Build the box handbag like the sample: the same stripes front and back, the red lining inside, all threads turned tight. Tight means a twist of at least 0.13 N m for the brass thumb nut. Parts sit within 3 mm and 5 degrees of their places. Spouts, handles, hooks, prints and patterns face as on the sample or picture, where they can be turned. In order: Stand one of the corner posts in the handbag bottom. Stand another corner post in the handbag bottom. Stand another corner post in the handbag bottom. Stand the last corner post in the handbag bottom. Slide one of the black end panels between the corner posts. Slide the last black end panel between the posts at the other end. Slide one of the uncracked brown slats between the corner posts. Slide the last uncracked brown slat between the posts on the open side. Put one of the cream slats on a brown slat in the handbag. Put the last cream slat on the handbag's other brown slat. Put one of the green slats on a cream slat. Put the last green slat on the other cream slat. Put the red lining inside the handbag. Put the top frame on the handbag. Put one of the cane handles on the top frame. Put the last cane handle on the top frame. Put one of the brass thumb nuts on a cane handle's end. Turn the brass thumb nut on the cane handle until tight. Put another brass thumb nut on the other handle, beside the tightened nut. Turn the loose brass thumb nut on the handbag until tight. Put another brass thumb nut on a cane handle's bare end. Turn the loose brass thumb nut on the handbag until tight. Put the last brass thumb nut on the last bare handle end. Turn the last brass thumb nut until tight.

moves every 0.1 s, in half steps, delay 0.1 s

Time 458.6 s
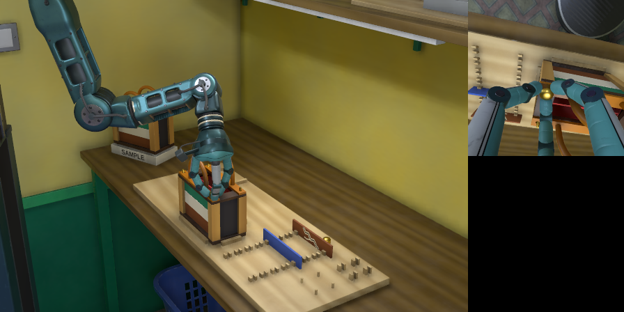C523 R485664578500600499480501598017t500484652i515509652m485509653e417618596

Rt500498499i501501499m499501499
Rt500497499i502501499m497501499
Rm498501500
Rt500499500
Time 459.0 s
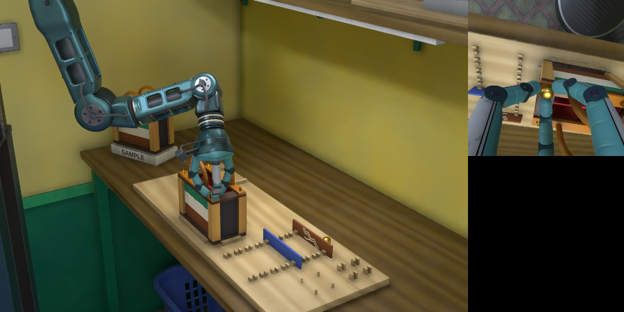C523 R485664578500600499480501598022t500482651i517510651m483510652e417617596

Rt500498501
Ri501501501
Rt500498501
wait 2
R500486500
R500468500501502498500t500499500i501501500m499501500
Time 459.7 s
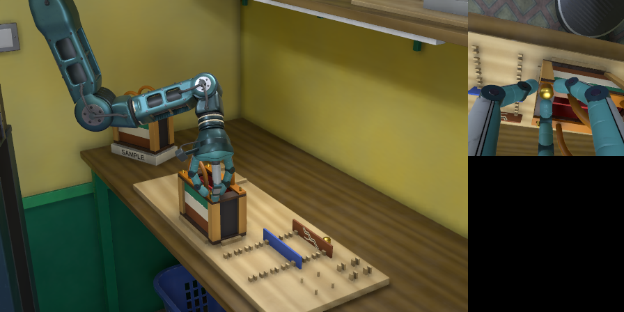C523 R485663578500600499480501598025t500479652i518511652m482510652e417617596

R500436502498510484500
R499412504494520468500
R498414509495532448500
R499428513500544432500
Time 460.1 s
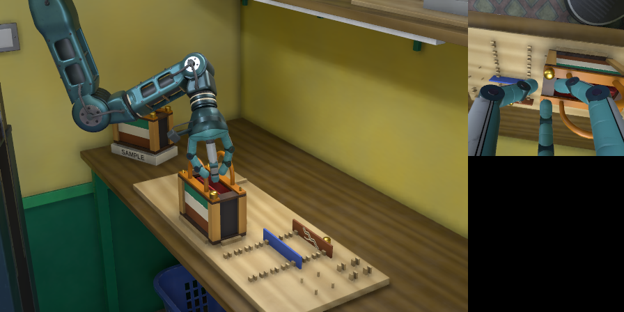C523 R486647579522597496495506600027t500478652i519511652m481511652e412619596

R501450512509554428500
R503470514519558429500
R508488515532560436500
R510498516544560446500
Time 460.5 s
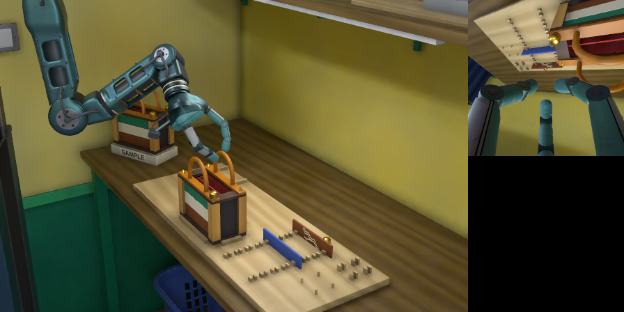C523 R488639582564576488535485592028t500478652i519511652m481511652e398620596

R513502517554560453500
R513502517563558462500
R513500517568556469500
R513500517572554476500
